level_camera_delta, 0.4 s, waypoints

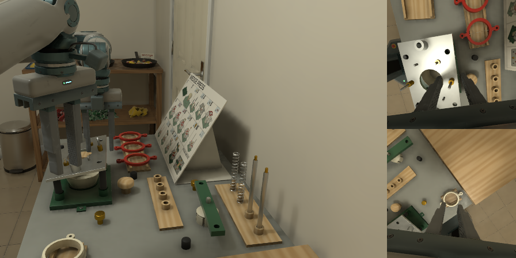R -220 280 553, 0 100 0, -52 0 -86, 31. L -254 398 898, 0 100 -1, 97 0 24, 52. Base. Camera 1326, 1 35 94, 100 -4 0

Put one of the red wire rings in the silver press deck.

R500500500500500500500 L523459540500485500500 B500500500
